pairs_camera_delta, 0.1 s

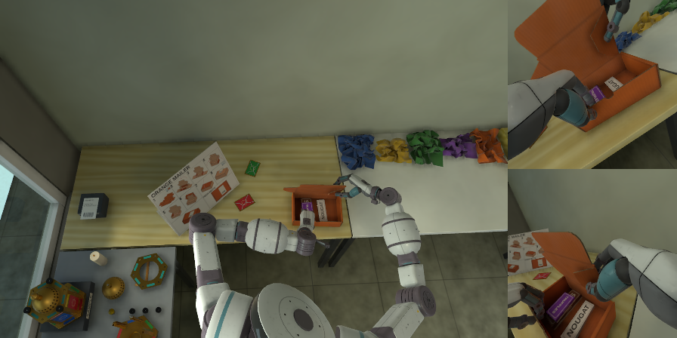R 406 108 1767, -71 39 59, -31 -92 24, 8, tips 22 45 151, 30 76 153, 6 72 153. L 258 267 1795, 3 27 96, -8 96 -27, 0, tips 21 -56 151, 29 -73 154, 5 -72 153. Base. Camera 2578, -1 -47 -88

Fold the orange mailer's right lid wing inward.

R: position x=-3 y=-2 z=+3 rotation rx=-0.5 ry=+2.2 rz=+7.7 grip=-8 thumb thumb_x=+2 thumb_y=+19 thumb_z=-7 index index_x=+0 index_y=-15 index_z=-5 middle middle_x=+1 middle_y=-6 middle_z=-3 | L: position x=+0 y=+4 z=+8 rotation rx=-0.4 ry=-0.2 rz=+0.2 thumb thumb_x=+3 thumb_y=-23 thumb_z=-10 index index_x=+0 index_y=+19 index_z=-8 middle middle_x=+1 middle_y=+7 middle_z=-3 | base forward=+0 left=+0 turn_left=+0.0
